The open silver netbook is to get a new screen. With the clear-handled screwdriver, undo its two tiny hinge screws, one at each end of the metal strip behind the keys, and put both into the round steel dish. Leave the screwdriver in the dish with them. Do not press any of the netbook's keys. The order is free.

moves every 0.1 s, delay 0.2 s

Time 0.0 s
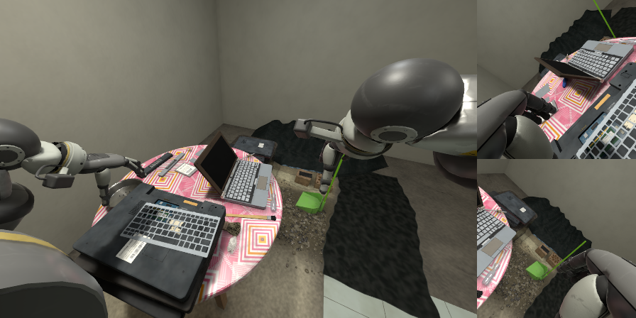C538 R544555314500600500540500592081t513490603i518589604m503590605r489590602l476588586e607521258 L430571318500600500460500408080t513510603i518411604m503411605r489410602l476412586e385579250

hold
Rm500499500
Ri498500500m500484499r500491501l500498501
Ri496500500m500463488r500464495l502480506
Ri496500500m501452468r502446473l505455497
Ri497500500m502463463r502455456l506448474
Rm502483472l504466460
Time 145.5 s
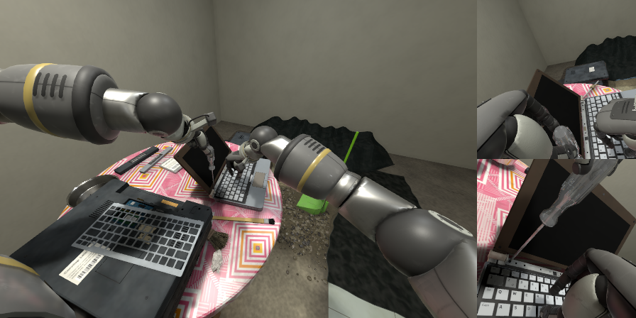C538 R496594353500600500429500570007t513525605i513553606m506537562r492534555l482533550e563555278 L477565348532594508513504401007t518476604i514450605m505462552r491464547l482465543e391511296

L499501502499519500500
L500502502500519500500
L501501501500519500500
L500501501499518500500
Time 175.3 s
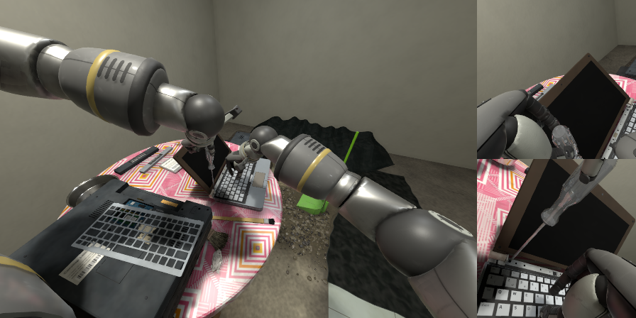C538 R496594353500600500429500570007t513525605i513553606m506537562r492534555l482533550e563555278 L477565348520595525569504428007t515475604i515449605m505462552r491464547l482465543e409502308

L499502501500519499500
L500502501500519499500
L500502500500518500500t505483495i502517493
L500502500499518500500
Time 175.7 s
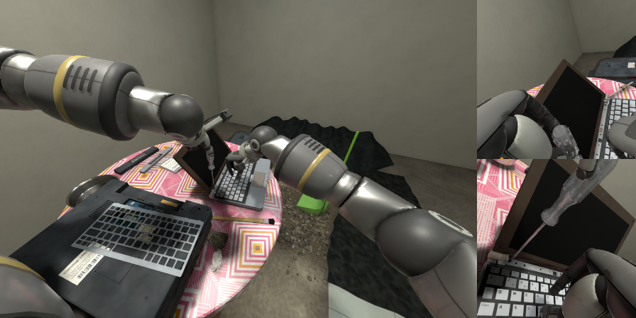C538 R496594353500600500429500570007t513525605i513553606m506537562r492534555l482533550e563555278 L477565348527594518546504411007t516475604i514449605m505462552r491464547l482465543e400506302

L500501500499518499500
L499501501500518499500
L500501501500519499500t501483494i500517493
L500501501499519499500
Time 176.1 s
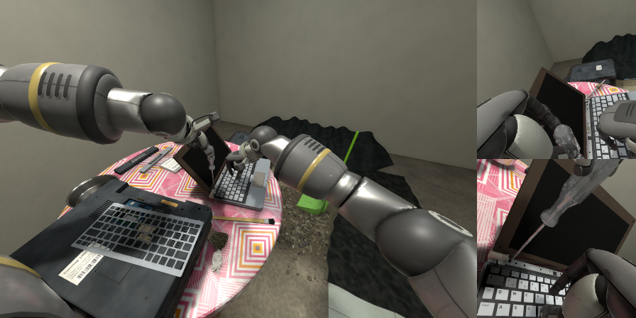C538 R496594353500600500429500570007t513525605i513553606m506537562r492534555l482533550e563555278 L477565348531595510520504402007t520476604i516450605m505462552r491464547l482465543e393511297

L500501501500518500500
L500501501500518500500t499482494i502515494
L500501501500519500500
L500502501500519499500t498483494
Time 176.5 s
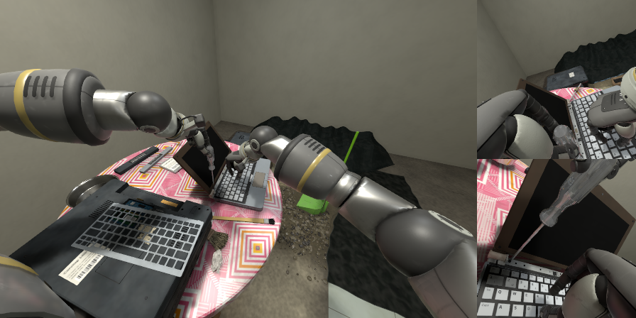C538 R496594353500600500429500570007t513525605i513553606m506537562r492534555l482533550e563555278 L477565348532595501491504400007t520476604i513450605m505462552r491464547l482465543e388515292

L501501501499518500500
L501501500499518500500t497483494
L501502500500519500500
L500502501500519500500
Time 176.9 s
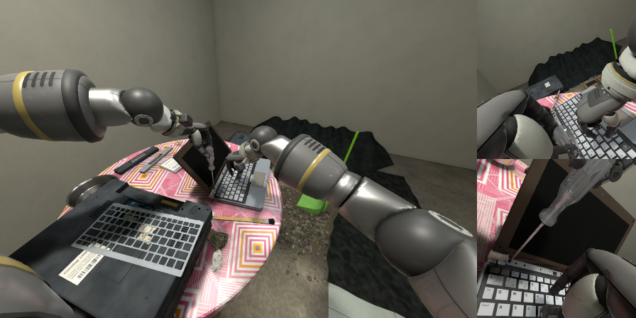C538 R496594353500600500429500570007t513525605i513553606m506537562r492534555l482533550e563555278 L477565348532594491463504407007t519476604i513450605m505462552r491464547l482465543e386516291

L500502501500518500500
L500501501500518500500t497482494
L500502501499519500500
L501502501499519501500
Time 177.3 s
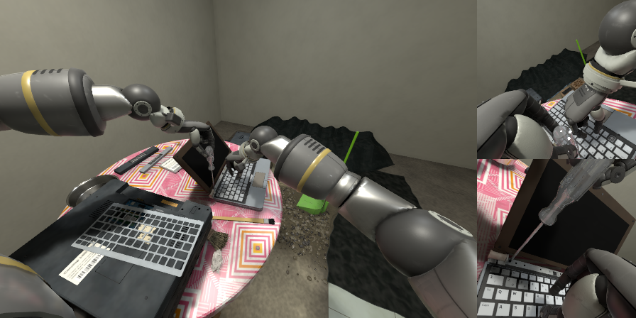C538 R496594353500600500429500570007t513525605i513553606m506537562r492534555l482533550e563555278 L477565348529594483439505421007t518476604i513450605m505462552r491464547l482465543e387516291

L501501500500519501500
L501502500500516500500
L501501500500509500500
Lt499483495i503517494
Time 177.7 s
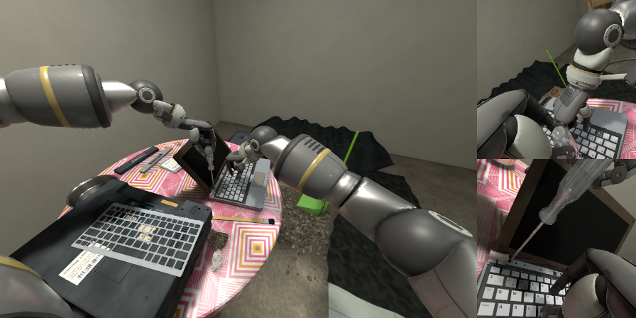C538 R496594353500600500429500570007t513525605i513553606m506537562r492534555l482533550e563555278 L477565348523594476420504440007t516475604i513449605m505462552r491464547l482465543e390515295

hold
hold
hold
hold
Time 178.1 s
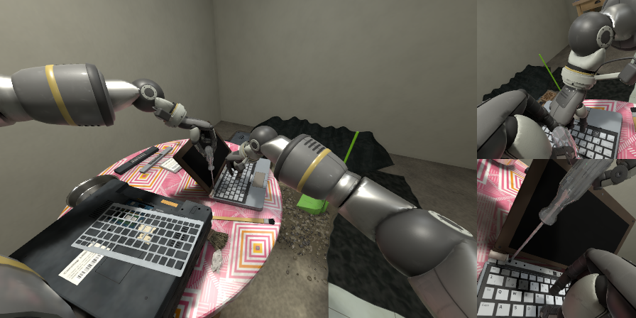C538 R496594353500600500429500570007t513525605i513553606m506537562r492534555l482533550e563555278 L477565348522594475419504442007t515476605i513449605m505462552r491464547l482465543e390515295

L500502499500503501500
L500502500500510501500t499482494
L501501500500517501500
L501501500500519500500
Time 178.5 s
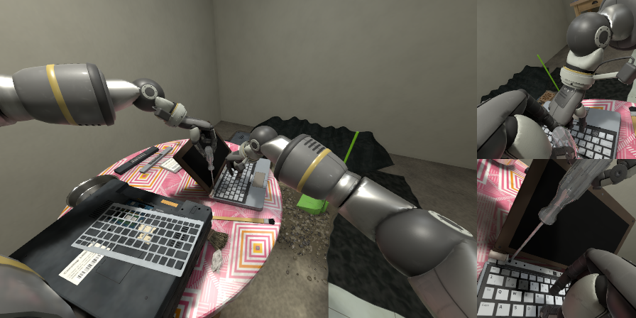C538 R496594353500600500429500570007t513525605i513553606m506537562r492534555l482533550e563555278 L477565348520594474415504448007t515476605i513449605m505462552r491464547l482465543e391515296

L501502500500519500500
L501502500500519500500
L501501500499520501500
L501501500499520501500
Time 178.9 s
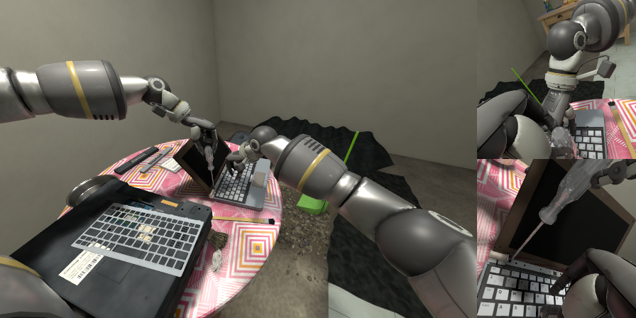C538 R496594353500600500429500570007t513525605i513553606m506537562r492534555l482533550e563555278 L477565348513595470404504474007t513476604i513449605m505462552r491464547l482465543e396515302

L502502499500519500500
L501501499500519500500
L501501500500519500500
L501502500500519501500
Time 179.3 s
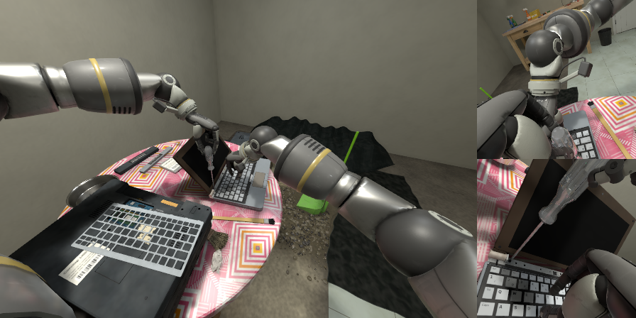C538 R496594353500600500429500570007t513525605i513553606m506537562r492534555l482533550e563555278 L478565348503594467400504503007t513476604i513449605m505462552r491464547l482465543e404514307

L501501499500520501500
L501501499500520500500
L501501500500519500500
L501501500500519501500
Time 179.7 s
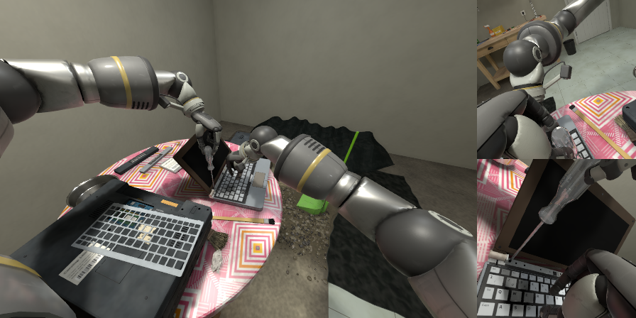C538 R496594353500600500429500570007t513525605i513553606m506537562r492534555l482533550e563555278 L478565348493594468405504532007t513476604i513449605m505462552r491464547l482465543e412514312

L501501499500519501500
L501501499500519500500
L500501499500519500500
L500501499500519501500
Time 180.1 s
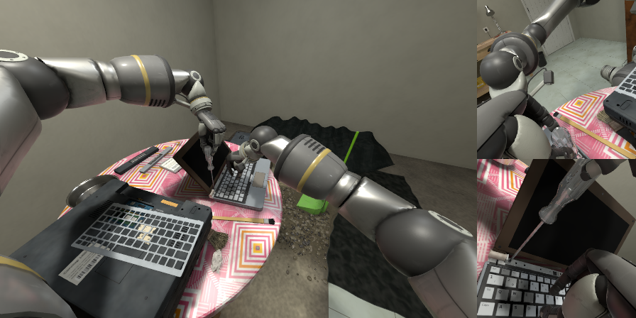C538 R496594353500600500429500570007t513525605i513553606m506537562r492534555l482533550e563555278 L478565347485595471418504558007t513476604i513449605m505462552r491464547l482465543e420514316

L501501499500519501500
L501501499500519500500
L501501500500519500500
L500501500500519500500
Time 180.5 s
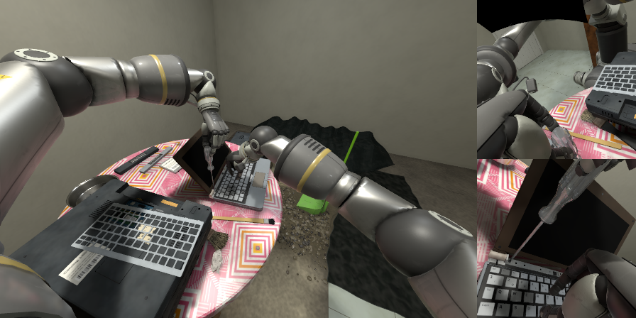C538 R496594353500600500429500570007t513525605i513553606m506537562r492534555l482533550e563555278 L478565347477594477439504579007t513476604i513449605m505462552r491464547l482465543e427514319

L500501499500519500500
L500500499500519500500
L500500499500516501500
L501501500500508501500
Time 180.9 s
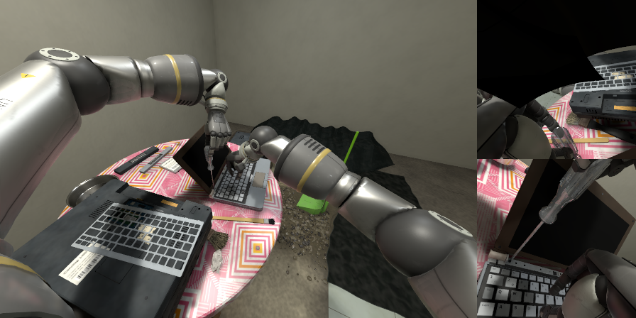C538 R496594353500600500429500570007t513525605i513553606m506537562r492534555l482533550e563555278 L478565347472595484464505593007t513476604i513449605m505462552r491464547l482465543e434513321

L500501500
hold
hold
hold
L500502500501500500500
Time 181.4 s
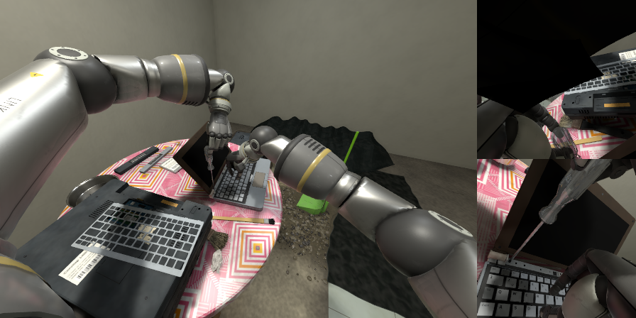C538 R496594353500600500429500570007t513525605i513553606m506537562r492534555l482533550e563555278 L478565347470594486471504596007t513475604i513449605m505462552r491464547l482465543e435513321

L500502500501497500500
L500502501500490500500
L500503502500484499500
L499503501500481499500
L499503501500481500500
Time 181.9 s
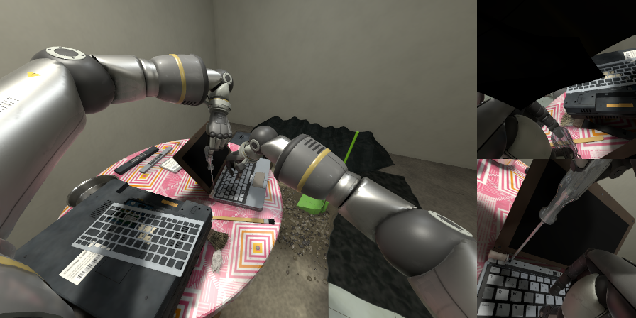C538 R496594353500600500429500570007t513525605i513553606m506537562r492534555l482533550e563555278 L478565347471594484461504592007t513475604i513449605m505462552r491464547l482465543e433513321

L499504502500481500500
L499504501500480500500
L499503501500480500500
L499504501500481500500
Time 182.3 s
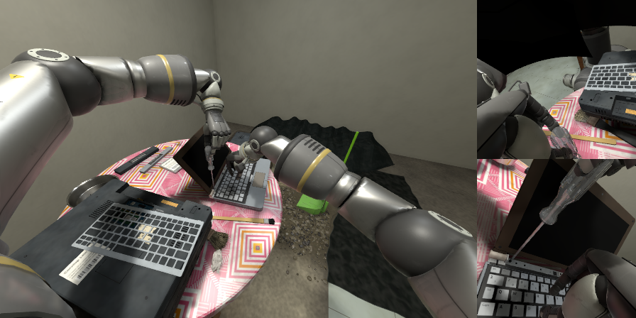C538 R496594353500600500429500570007t513525605i513553606m506537562r492534555l482533550e563555278 L478565348477595477437504578007t512475604i514449605m505462552r491464547l482465543e426514319

L499504501500481500500t504483494
L498503501499480500500
L498503501499480500500
L499504501500481500500t506483494
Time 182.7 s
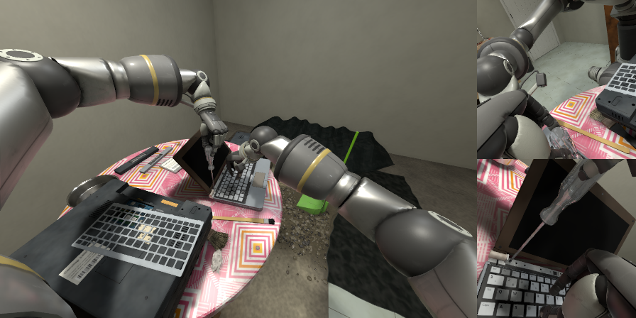C538 R496594353500600500429500570007t513525605i513553606m506537562r492534555l482533550e563555278 L478565348484595472418503556007t510475604i514449605m505462552r491464547l482465543e419514316

L499504500500481499500
L498503500500480499500
L498503501500480500500
L498504500500480500500t507483495
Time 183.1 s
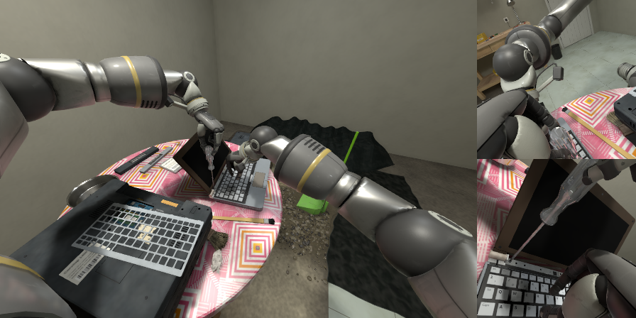C538 R496594353500600500429500570007t513525605i513553606m506537562r492534555l482533550e563555278 L478565348494595468405504531007t510475603i514449605m505462552r491464547l482465543e410514312

L498504500500480500500
L498503500500480500500
L499504500500481500500t509483495
L499504500499481500500
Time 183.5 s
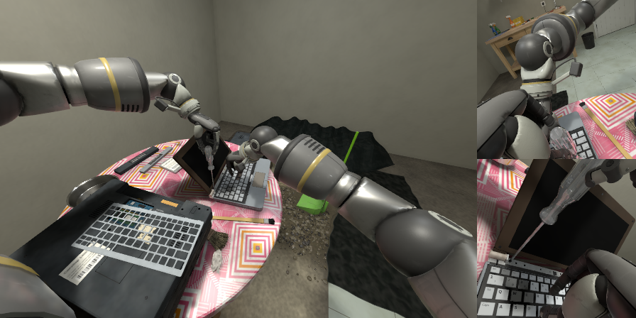C538 R496594353500600500429500570007t513525605i513553606m506537562r492534555l482533550e563555278 L478565348503595468400504502007t510475604i514449605m505462552r491464547l482465543e402514306

L498504500499480500500
L498504500500480500500
L499503500500480500500
L499504500500480500500
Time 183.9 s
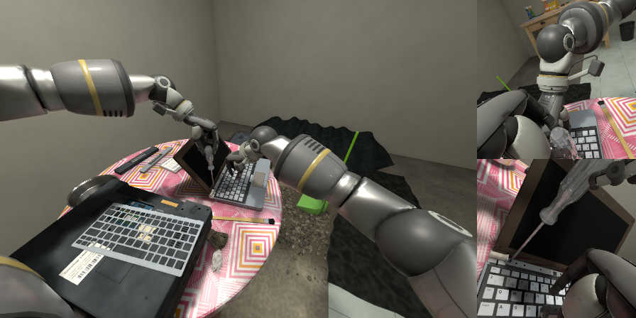C538 R496594353500600500429500570007t513525605i513553606m506537562r492534555l482533550e563555278 L477565348512595470404504473007t511475604i514449605m505462552r491464547l482465543e396514301

L499504499500480500500
L499504499500483500500t510482494i502516493
hold
L499504500499497500500
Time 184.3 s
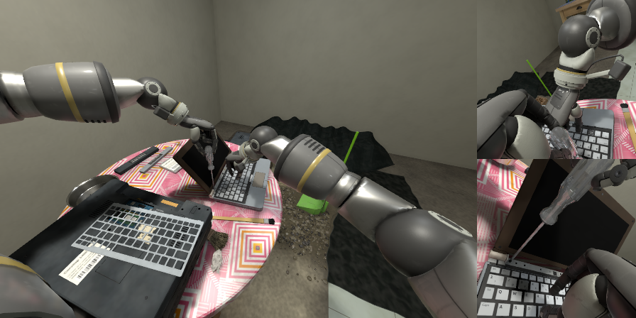C538 R496594353500600500429500570007t513525605i513553606m506537562r492534555l482533550e563555278 L477565348520595475415504447007t511475604i514449605m505462552r491464547l482465543e391514296

hold
hold
hold
hold
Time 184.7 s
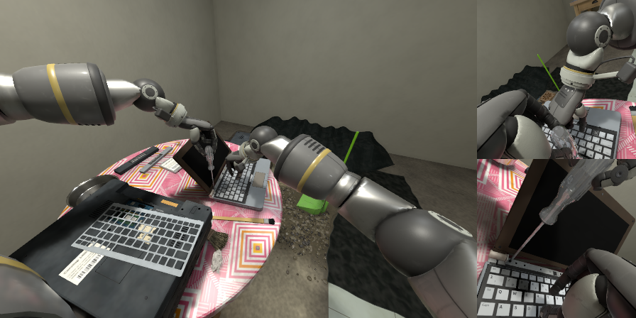C538 R496594353500600500429500570007t513525605i513553606m506537562r492534555l482533550e563555278 L477565348521595476418504443007t512475604i515449605m505462552r491464547l482465543e390515296

hold
hold
Lt510483495i501517494
hold
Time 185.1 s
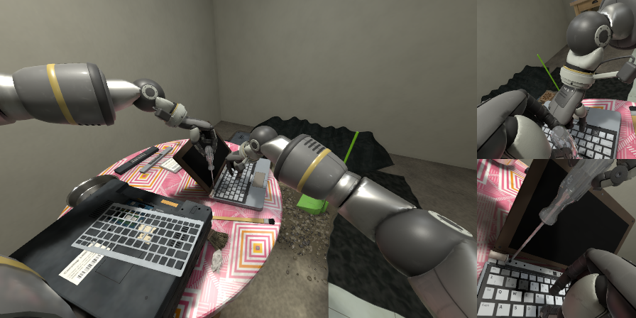C538 R496594353500600500429500570007t513525605i513553606m506537562r492534555l482533550e563555278 L477565348521595476418504443007t512475604i515449605m505462552r491464547l482465543e390515296

L500504500500497500500
L499504500500489500500
L499504499499483500500
L499504498499481500500
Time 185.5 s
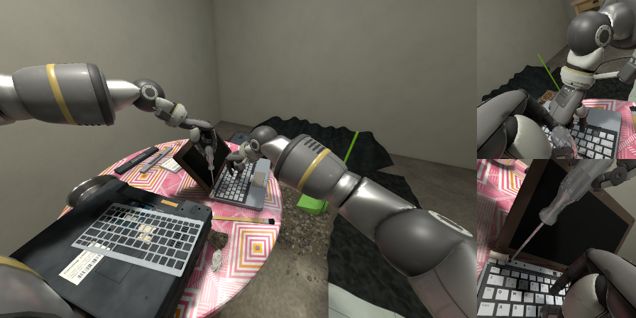C538 R496594353500600500429500570007t513525605i513553606m506537562r492534555l482533550e563555278 L477565348522595477420504440007t515476604i513449605m505462552r491464547l482465543e389515295

L499504499500481500500
L499504499500480500500
L499504499499480500500t506482494i503515494
L499504499499481500500
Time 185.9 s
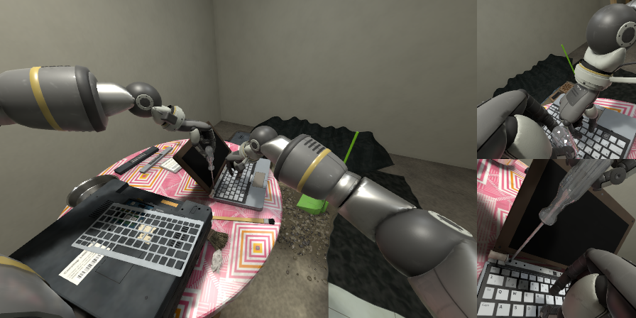C538 R496594353500600500429500570007t513525605i513553606m506537562r492534555l482533550e563555278 L477565348528595484439505421007t515476604i513449605m505462552r491464547l482465543e387514291

L499504499499481500500
L499504499500480500500t505482494i501517494
L499504499500480501500
L499504499499480501500
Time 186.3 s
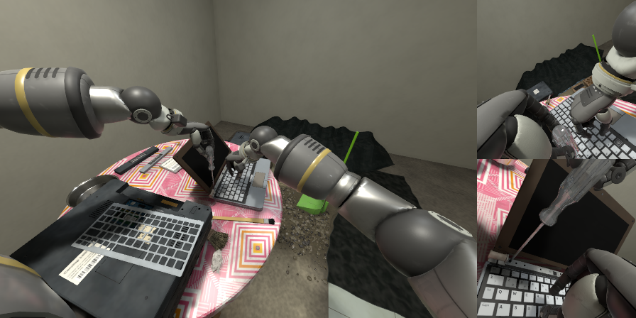C538 R496594353500600500429500570007t513525605i513553606m506537562r492534555l482533550e563555278 L477565348532594492464504407007t515475604i515449605m505462552r491464547l482465543e386514291

L500504499499480500500
L500504499500480500500
L499504499500480500500
L500504499499481500500
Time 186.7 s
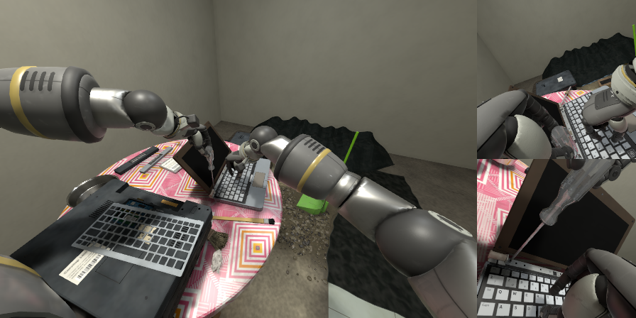C538 R496594353500600500429500570007t513525605i513553606m506537562r492534555l482533550e563555278 L477565348533594502492504400007t514475604i513449605m505462552r491464547l482465543e389511293

L500504499499481500500
L500504499499480500500
L500504499499480500500
L500504499499480501500
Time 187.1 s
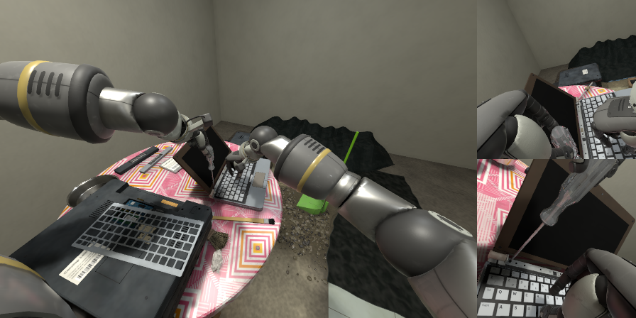C538 R496594353500600500429500570007t513525605i513553606m506537562r492534555l482533550e563555278 L477565348532594511520504402007t514475604i513449605m505462552r491464547l482465543e395506297

L500504498500480501500
L500504498500481500500
L500504499499481500500
L501505500499480500500
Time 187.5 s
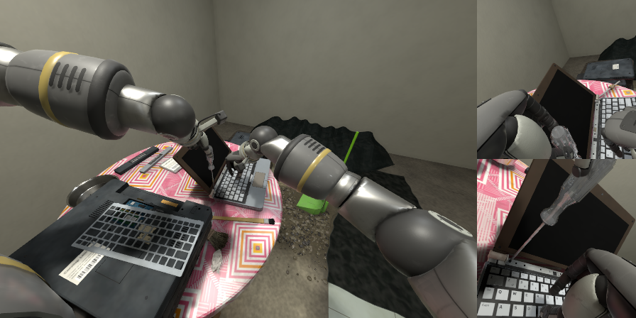C538 R496594353500600500429500570007t513525605i513553606m506537562r492534555l482533550e563555278 L477565348527594520547505412007t514475604i513449605m505462552r491464547l482465543e403500302

L501505499499480500500
L500504499499480500500
L500505499499480501500
L501505499499481501500
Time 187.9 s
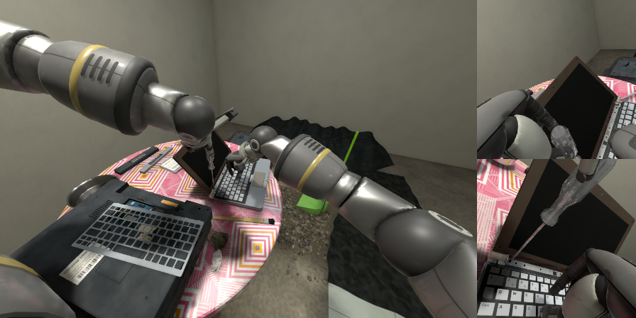C538 R496594353500600500429500570007t513525605i513553606m506537562r492534555l482533550e563555279 L477565348521594526570504429007t514475604i513449605m505462552r491464547l482465543e413496307

L501505499499481500500
L500505499499480500500
L500504499499480500500
L501504500499480500500
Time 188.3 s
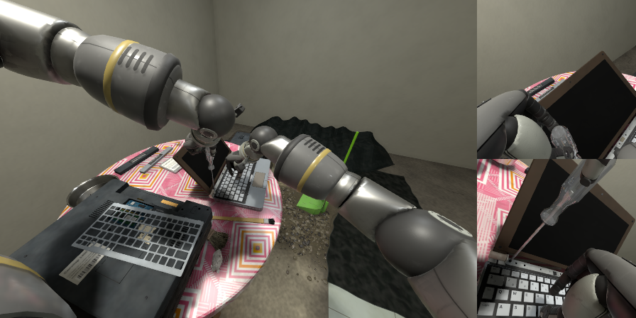C538 R496594353500600500429500570007t513525605i513553606m506537562r492534555l482533550e563555279 L477565347513594531587504451007t514475604i513449605m505462552r491464547l482465543e422494311

L501504500500483500500
hold
L500504500499497500500
hold
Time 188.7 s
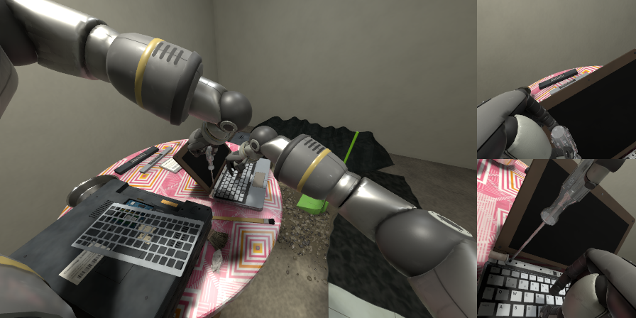C538 R496594353500600500429500570007t513525605i513553606m506537562r492534555l482533550e563555278 L477565347505594533597504474007t514475604i513449605m505462552r491464547l482465543e428494313

hold
Le492519506
Le490523507
hold
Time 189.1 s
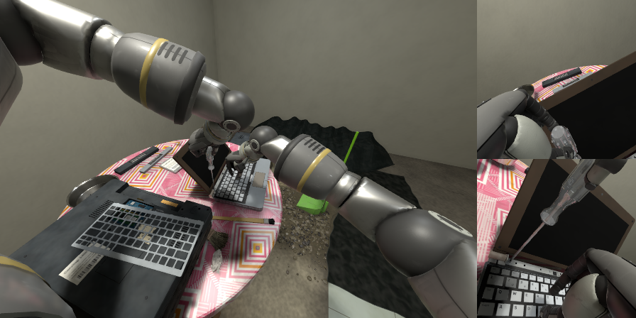C538 R496594353500600500429500570007t513525605i513553606m506537562r492534555l482533550e563555279 L477565347504594533597504475007t513475604i513449605m505462552r491464547l482465543e427497314

hold
hold
Lt505483494
hold
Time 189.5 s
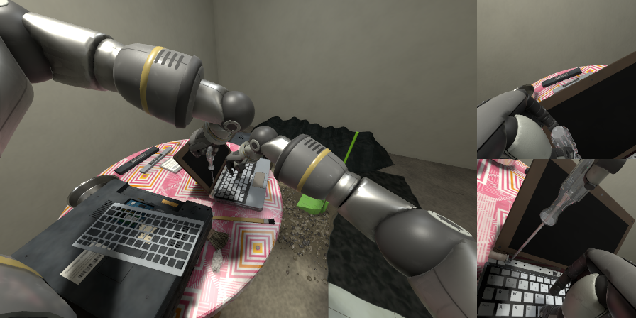C538 R496594354500600500429500570007t513525605i513553606m506537562r492534555l482533550e563555279 L477566347504594533597504475007t513475604i513449605m505462552r491464547l482465543e426500315

hold
L499503500
L499502500499500500500
L499502501499506500500
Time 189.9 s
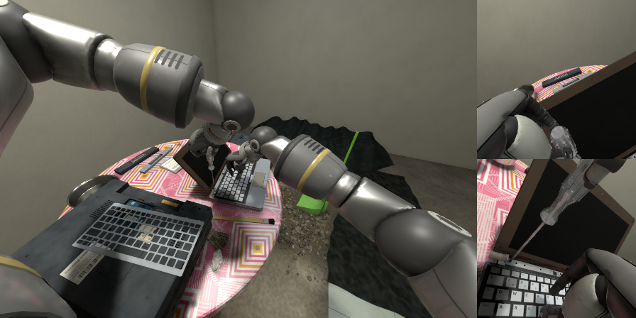C538 R496594353500600500429500570007t513525605i513553606m506537562r492534555l482533550e563555279 L477565347504594533597504475007t512475604i513449605m505462552r491464547l482465543e426500315

L499502501499513500500
L499502500499517500500
L499502500500518500500
L499502501500518500500
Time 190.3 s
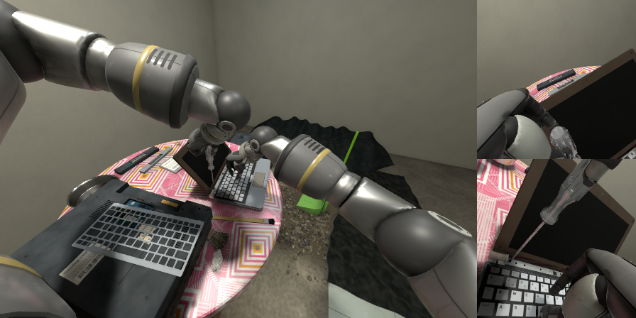C538 R496594353500600500429500570007t513525605i513553606m506537562r492534555l482533550e563555278 L477565347509595531593504462007t512475604i513449606m505462552r491464547l482465543e421499313

L499501501500518500500
L499502500500519500500
L499502501499519500500
L499501501499518499500
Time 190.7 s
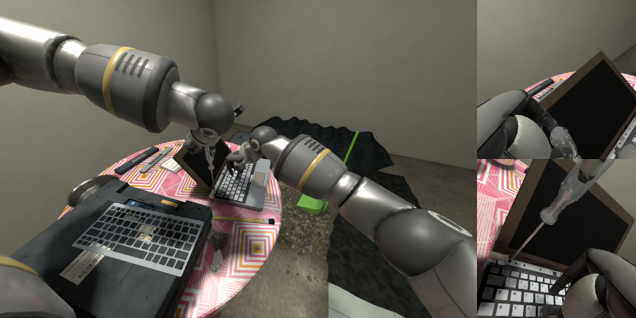C538 R496594353500600500429500570007t513525605i513553606m506537562r492534555l482533550e563555278 L477565347517595528578504438007t515475604i513449606m505462552r491464547l482465543e413500309

L500501501500518499500
L500501501500519500500
L500501500500519500500t500483495
L499501501500518499500
